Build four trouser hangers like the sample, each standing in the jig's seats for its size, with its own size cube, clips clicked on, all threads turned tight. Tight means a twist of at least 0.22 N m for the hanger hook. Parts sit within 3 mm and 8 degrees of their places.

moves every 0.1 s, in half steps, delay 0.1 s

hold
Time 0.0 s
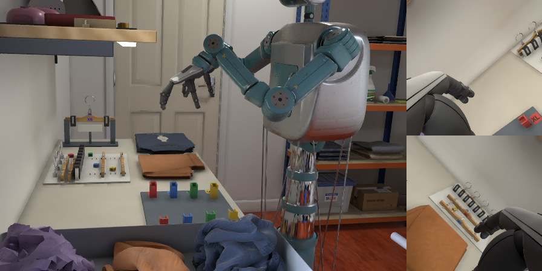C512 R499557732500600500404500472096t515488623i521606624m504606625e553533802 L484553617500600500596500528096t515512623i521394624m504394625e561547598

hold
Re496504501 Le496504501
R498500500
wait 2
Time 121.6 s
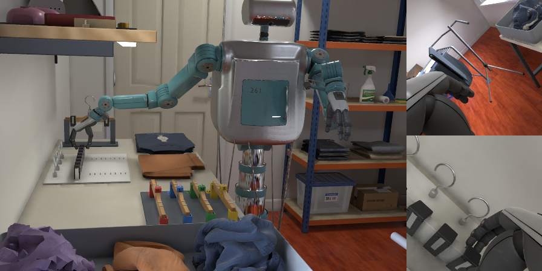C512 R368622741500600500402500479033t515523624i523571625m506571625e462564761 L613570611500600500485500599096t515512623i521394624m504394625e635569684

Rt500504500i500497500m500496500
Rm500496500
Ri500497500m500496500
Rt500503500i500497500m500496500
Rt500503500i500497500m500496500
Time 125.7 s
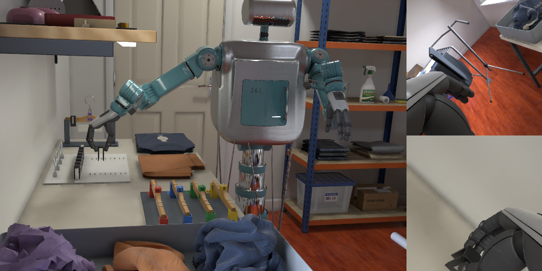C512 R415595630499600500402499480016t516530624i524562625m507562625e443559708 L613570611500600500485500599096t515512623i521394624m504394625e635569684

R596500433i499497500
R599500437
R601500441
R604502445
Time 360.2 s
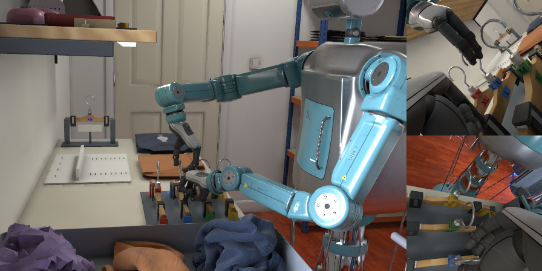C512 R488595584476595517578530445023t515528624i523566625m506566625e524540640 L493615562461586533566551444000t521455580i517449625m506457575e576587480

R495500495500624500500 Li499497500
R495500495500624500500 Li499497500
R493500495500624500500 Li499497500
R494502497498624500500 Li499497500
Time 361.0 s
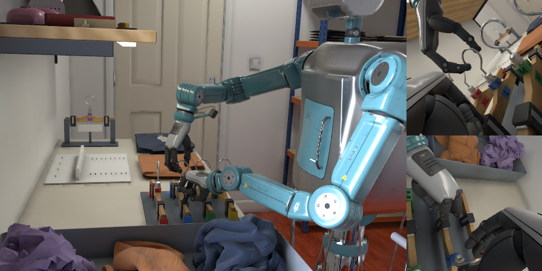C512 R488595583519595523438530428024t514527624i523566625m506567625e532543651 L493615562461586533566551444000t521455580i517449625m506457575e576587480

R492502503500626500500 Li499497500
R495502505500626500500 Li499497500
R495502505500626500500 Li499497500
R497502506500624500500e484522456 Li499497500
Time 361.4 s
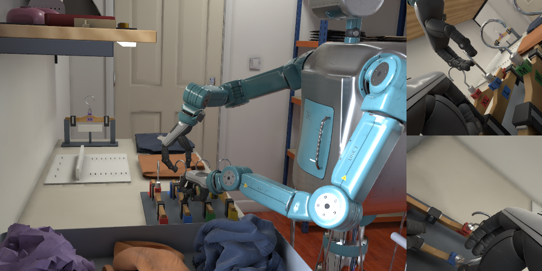C512 R487595583529596496405529514024t515527624i523566625m506567625e530546647 L493615562461586533566551444000t521455580i517449625m506457575e576587480

R499498504500572500500e485494478 Li499497500
R500494498500478500500 Li499497500
R499484496502406500500e505462536 Li499497500
R501466494502378498500e509466539 Li499497500
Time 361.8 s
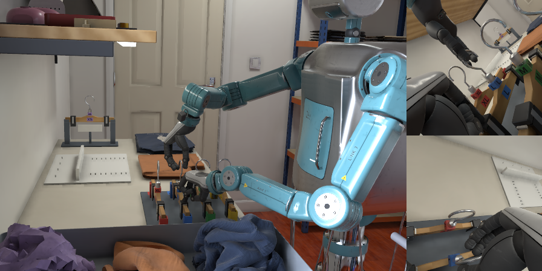C512 R487594583524596484420529552023t516527624i523566625m506566625e528547643 L493615562461586533566551444000t521455580i517449625m506457575e576587480

R501456494500376498500t499500500 Li499497500
R503460496498376498500
R506472497498376500500
R506488499500376500500 Li499498500
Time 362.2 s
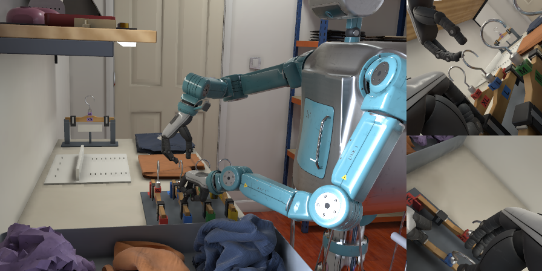C512 R488587582528595509409530472023t515528624i523566625m506566625e530540650 L493615562461586533566551444000t521455580i517449625m506457575e576586480

R504498501500376500500
R504502501500374500500
R504502503500374500500
R504500503500376500500
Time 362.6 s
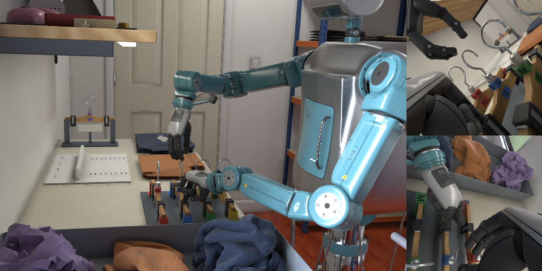C512 R489585583511596528464530411023t515528624i523566625m506566625e530538651 L493615562461586533566551444000t521455580i517450625m506457575e576586480

R503500506500376500500
R501502508500374500500e473486463
R501504508502374500500e473480463
R499504506500376500500e475484461
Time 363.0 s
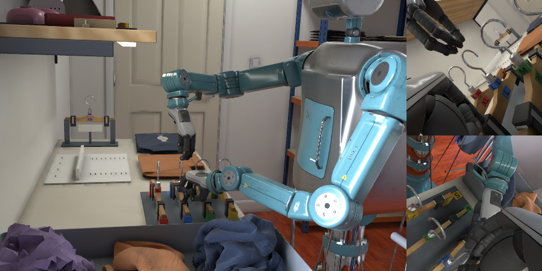C512 R489585584488596527537529412023t515528624i523566625m506566625e525537645 L493615562461586533566551444000t521455580i517450625m506457575e576586480

R497518506500376500500
R495540509500376500500
R497550504502428500500
R498542498500524500500
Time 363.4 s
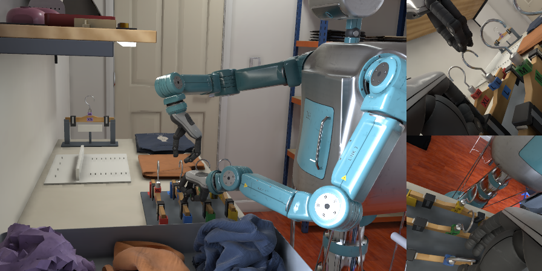C512 R488589585471595505594530484023t515528624i523566625m506566625e521536637 L493615562461586533566551444000t521455580i517450625m506457575e576587480

R499526494500596502500e515516522
R499514494500622500500e522518533
R499504494500624500500
R497502494498624500500
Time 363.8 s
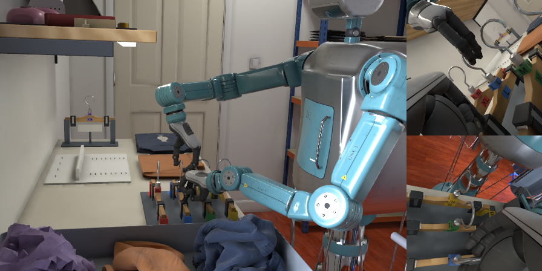C512 R488595584475595518578530445023t515528624i523566625m506566625e524540639 L493615562461586533566551444000t521455580i517450625m506457575e576586480

R495500495498624500500
R495500495500624500500t501500500
R493502495500624500500
R492502497498626500500
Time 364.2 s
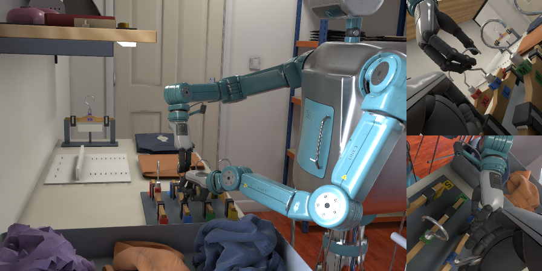C512 R489595584494595529517530406024t514527624i523566625m506566625e529542647 L493615562461586533566551444000t521455580i517450625m506457575e576586480

R492502499498626500500
R492500499500624500500t502500500e505502507
R492502501500624500500 Li499497500
R492502503500626500500 Li499497500
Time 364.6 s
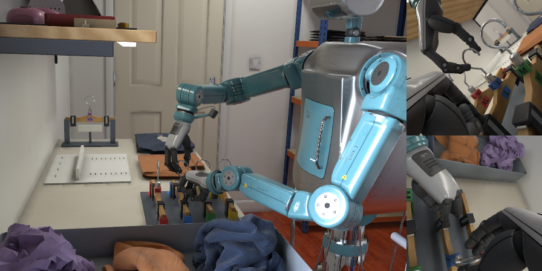C512 R488595583521595521430530435024t514527624i523566625m506566625e532543651 L493615562461586533566551444000t521455580i517450625m506457575e576586480

R494502503498626500500 Li499497500
R495500505498624500500e486512470 Li499497500
R495500507500624500500t501501500
R495500507500626500500
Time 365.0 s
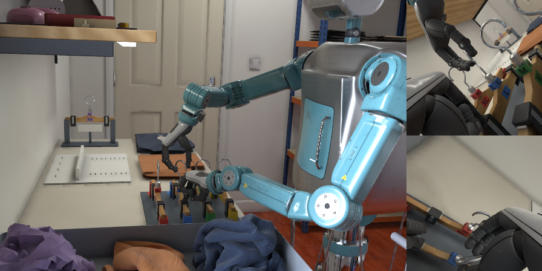C512 R487595583529596496405529513024t515527624i523566625m506567625e531547647 L493615562461586533566551444000t521455580i517449625m506457575e576587480

R497500504500572500500t501501500e485496476
R498496498502476500500
R499482496502406500500e503460536 Li499498500
R503466494500380498500e509466541
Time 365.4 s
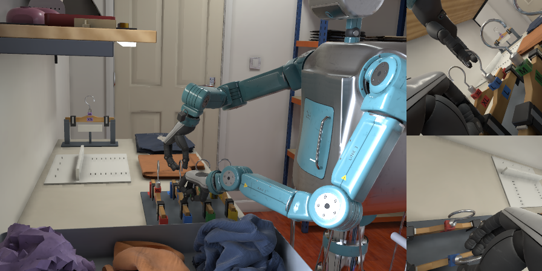C512 R487595583524596484420529552024t516527624i523566625m506566625e528546643 L493615562461586533566551444000t521455580i517449625m506457575e576587480

R503456494498376500500t499500500
R503460496498374500500
R504472498500374500500
R504486499500376500500
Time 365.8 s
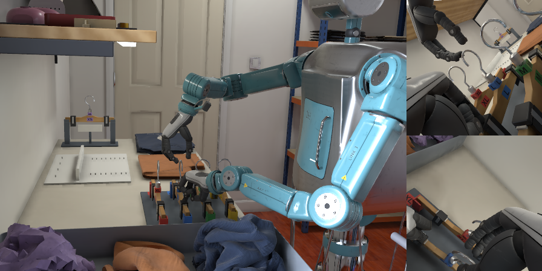C512 R488587582528596509409529472023t516527624i523566625m506566625e530539650 L493615562461586533566551444000t521455580i517449625m506457575e576587480

R506498499500376498500
R504502501500376498500
R504500503500376500500
R503500506500376500500
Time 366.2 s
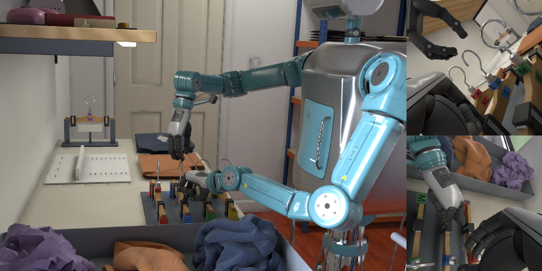C512 R489585583511595528465530411023t515527624i523566625m506566625e529537651 L493615562461586533566551444000t521455580i517449625m506457575e576587480

R503502506500374500500
R503502506500374500500
R501502506500376500500e475482463
R499506508500376500500
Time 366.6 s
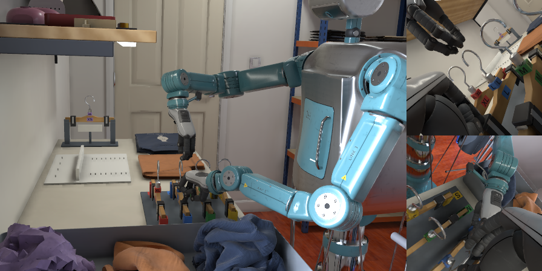C512 R489585584485595526547530417023t515527624i523566625m506566625e525537644 L493615562461586533566551444000t521455580i517449625m506457575e576587480

R495520509500376500500
R495540507500376500500e483502462
R495542505500402500500
R496524502500448500500
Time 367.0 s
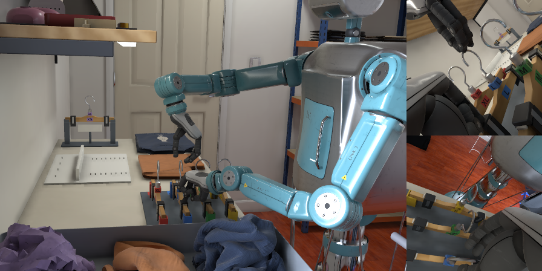C512 R488589585471596505594529484023t515527624i523566625m506566625e521535637 L493615562461586533566551444000t521455580i517449625m506457575e576587480

hold
hold
hold
R500514498502550502500 Li500498500
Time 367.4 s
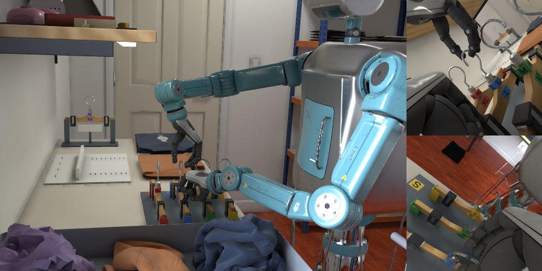C512 R488592585471596498595529506023t515527624i523566625m506566625e521536635 L493615562461586533566551444000t521455580i517449625m506457575e576587480

R501524496502600502500
R501520496500624500500 Li500498500
R499508494498624500500e521508540
R497500494500624500500 Li499498500
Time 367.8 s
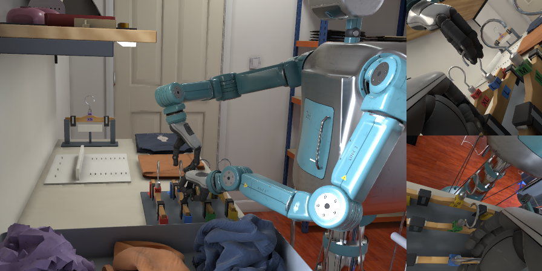C512 R488595585472595512588531464023t515527624i523566625m506566625e523539639 L493615562461586533566551444000t521455580i517449625m506457575e576587480

R497500494500624500500
R495500495498624500500
R493500495498624500500
R494500497498626500500t501500500
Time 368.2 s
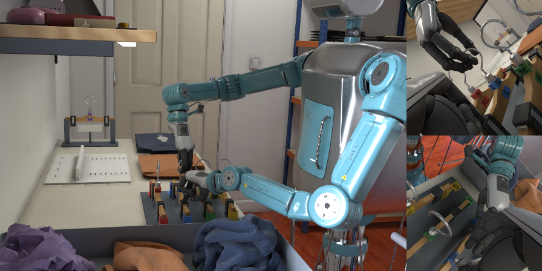C512 R488595584494595530517531406024t514527625i523566625m506567625e528540647 L493615562461586533566551444000t521455580i517450625m506457575e576586480

R494500497498626500500
R492502499498624500500t502501500e510502513
R490500499500624498500
R492500501500624498500
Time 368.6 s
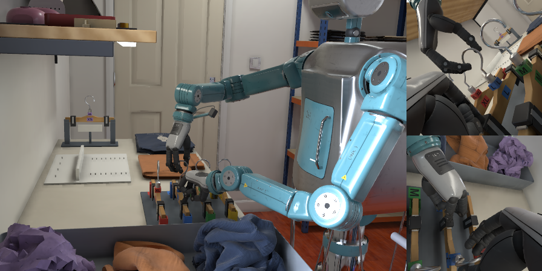C512 R488595583519595523438530428024t514527625i523566625m506567625e531541651 L493615562461586533566551444000t521455580i517450625m506457575e576586480

R492502503500626500500
R493502505500626502500
R495500505500626502500e486518468
R497502506500624500500
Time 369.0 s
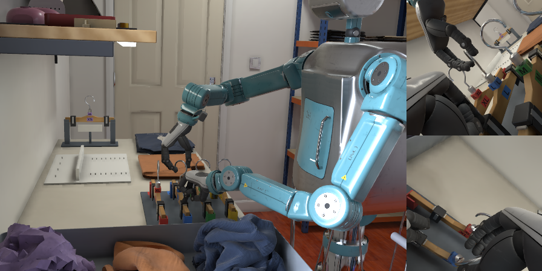C512 R487595583530595499405530503024t515527625i523566625m506567625e530545648 L493615562461586533566551444000t521455580i517450625m506457575e576587480

R497500506500608500500
R498496502500526500500
R499490496500436500500t501500499
R499474494500386500500
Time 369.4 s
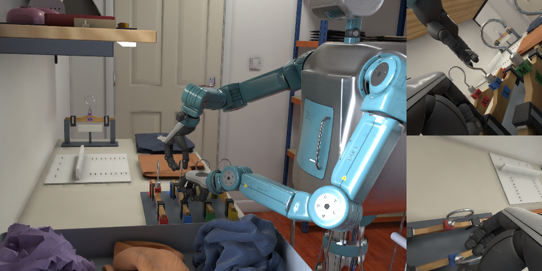C512 R487595583523595481424530558024t515527625i523566625m506567625e528548642 L493615562461586533566551444000t521455580i517450625m506457575e576587480

R501460494500376500500t499500500e507456539
R503458494500376500500e507458535
R505464495500376500500e505466526
R506480497500376498500
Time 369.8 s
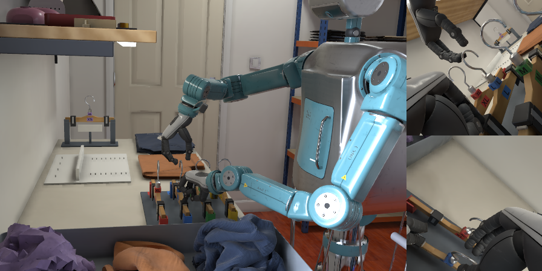C512 R488588583529596506406530482023t515527624i523566625m506566625e530540650 L493615562461586533566551444000t521455580i517450625m506457575e576586480

R504492499500376498500
R504500501500376500500
R504500503498374500500
R504502503500374500500
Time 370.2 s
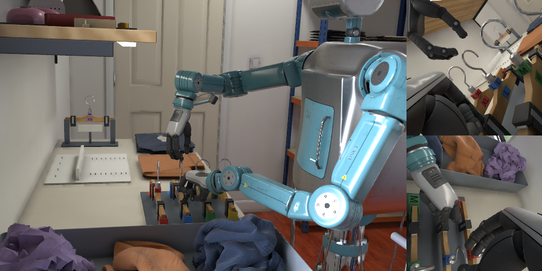C512 R489585583514595527455530416023t515528624i523566625m506566625e530537651 L493615562461586533566551444000t521455580i517450625m506457575e576586480

R502502504500376500500
R503502506500376500500
R501502508500374500500
R499504508500374500500e475488461
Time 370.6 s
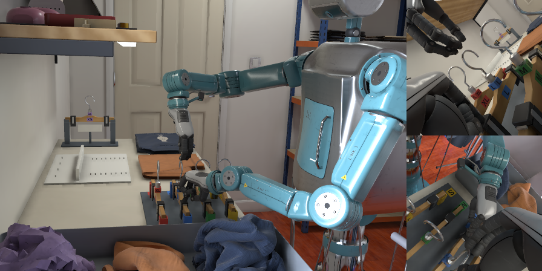C512 R489585584489595528537530412023t515528624i523566625m506566625e526537645 L493615562461586533566551444000t521455580i517450625m506457575e576586480

R497510508502376500500e477488461
R497530508502376500500e483498464
R497546504500392500500 Li500498500
R498546500500470500500t501506499i500497499m500497499 Li500498500
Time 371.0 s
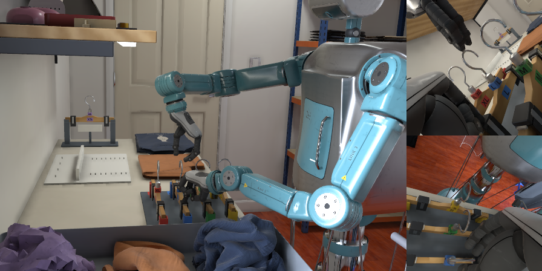C512 R488588585471595509592530474023t515528624i523566625m506566625e522536638 L493615562461586533566551444000t521455580i517450625m506457575e576587480

R499536496500556500500t500502500i500498500m500498500 Li500498500
R499520496500604500500t501508498i500496499m500496499
R499508494500614500500t500499500i500500501m500500501
R497500494500614500500i500501500e519504538
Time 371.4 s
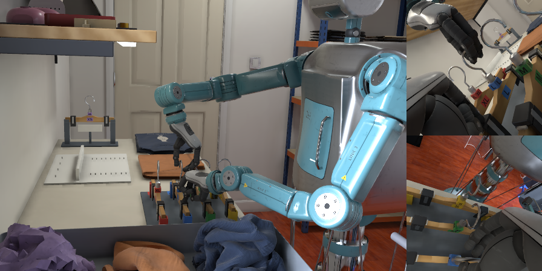C512 R488595585473595514586530459017t516531624i523564625m506564625e523540638 L493615562461586533566551444000t521455580i517450625m506457575e576587480

R497500494500614500500t500496501 Li499498500
R497500494500614500500
R495502495498614500500m500501500
R493502495498614500500
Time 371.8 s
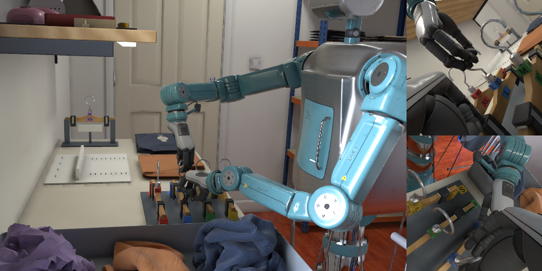C512 R489595584491595530528531409020t514529624i523564625m506564626e527541645 L493615562461586533566551444000t521455580i517450625m506457575e576587480

R494502497500614500500
R494500499500614500500m500501500
R492502499500616500500
R492502501498616500500t502501500m500501500e504504503
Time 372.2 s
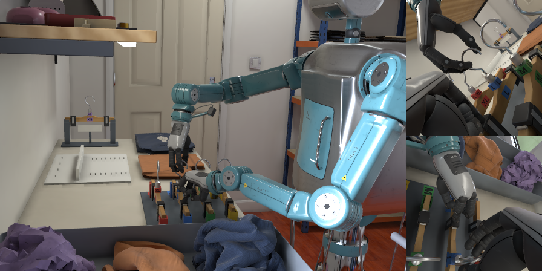C512 R488595583515595527453530417021t514528624i523565625m506564625e531543650 L493615562461586533566551444000t521455580i517450625m506457575e576587480

R492502501500614500500
R492500503500614500500
R494502503500616500500t502501500
R495502505500616500500
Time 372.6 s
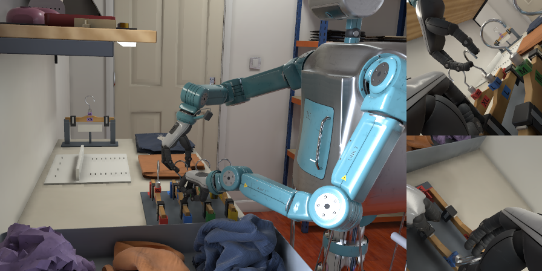C512 R488595583529595507407530478021t514528624i523565625m507565625e531545650 L493615562461586533566551444000t521455580i517449625m506457575e576587480

R495502507500612500500t503502500
R497502506500594500500
R497502504502576500500t504503500e490512471
R499502504502566500500t505503500m499499500e487498477
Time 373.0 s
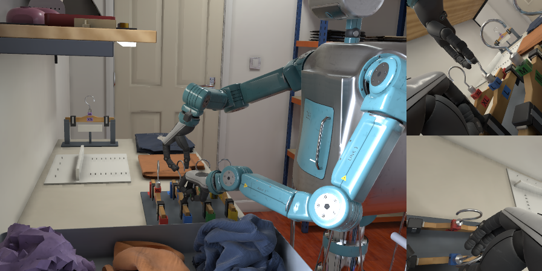C512 R487595583525595484417530548022t513528625i523565625m507565625e530550643 L493615562461586533566551444000t521455580i517449625m506457575e576587480

R499502506502560500500t506504500e484484484
R501502504500538500500t508504499
R499502504500516500500t508505499m499498500
Rt509505499m498498500
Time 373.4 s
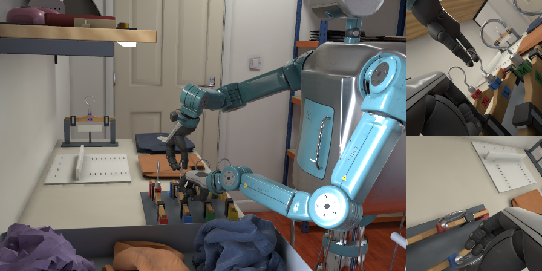C512 R486595583517596476442529576023t511527625i523565625m507566625e527548640 L493615562461586533566551444000t521455580i517450625m506457575e576587480

Rt510506499
hold
Rt511507499m498498499
hold
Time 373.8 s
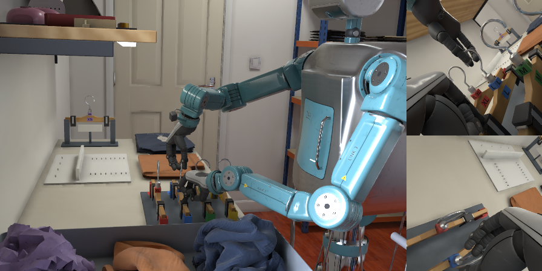C512 R486595583517596476442529576022t512527625i523565625m507565626e527548640 L493615562461586533566551444000t521455580i517449625m506457575e576587480

R500502502502490498500t511502499i500504500m498503499
R500502500501468496500m498504499
R498500500501444496500t510501498e503480520
R498494498502426498500t508500499m499504500
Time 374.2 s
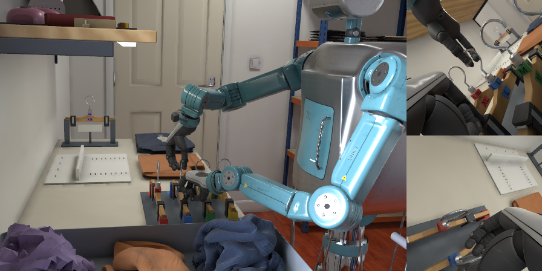C512 R487595583520596478435529570024t516528624i523567625m506566624e527548640 L493615562461586533566551444000t521455580i517449625m506457575e576587480

R498482498500412500500m499505501 L502502498
R499470494498406500500t501499500m500503501 L506474499
R501462494498410500500t494498501m501502501 L527456507
R503456496500420500500t493509498i500495499m501495499 L565456518i500499500
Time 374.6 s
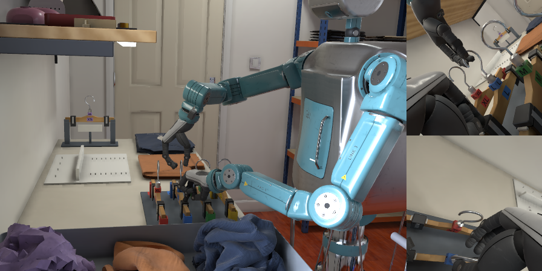C512 R487592583529596494407530523027t524528623i523569625m505570625e529543647 L493614562462587532566550444000t521455580i517451625m506457575e576586479

R506464497500428500500t493499501i500499500m501498500e503472520 L581482522i500501500
R506482497500432500500t497505499i500498500m501497499e504478518 L567510518
R514498500500434498500t500519494i499490498m500490497 L540526511i500499500
R531502504500434498500t499502500i500499500m500499500 L517528506
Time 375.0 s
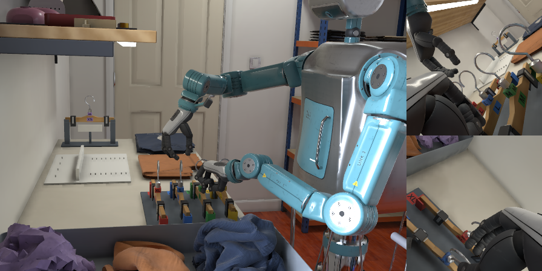C512 R488585583528596510409529471022t516529624i523566625m506568625e529537651 L507609565462587532566550444000t521456580i517453624m506457575e587590481

R549502508500434500500t501512496i499493498m500493498 L506526501
R562500512500432500500t499486503i501506501m500504502 L504524498i500501500
R562500512500432500500t499489503 L504522498i500502500
R556500511500434498500 L501520496
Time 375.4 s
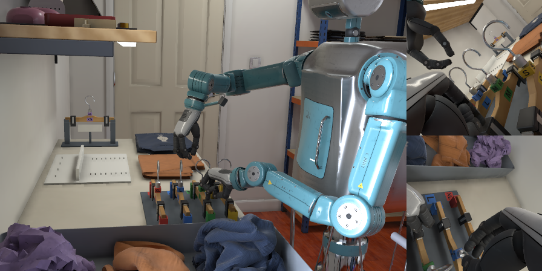C512 R497585585520595522433530432007t516540621i523561624m506562623e534536657 L509614566462587532566550444000t521455580i517452624m506457575e590591481

R541502509500434498500i500502501 L501522496i500501500
R523502507500434498500 Li500501500
R509516505500432500500
R502540504500432500500 L500520498
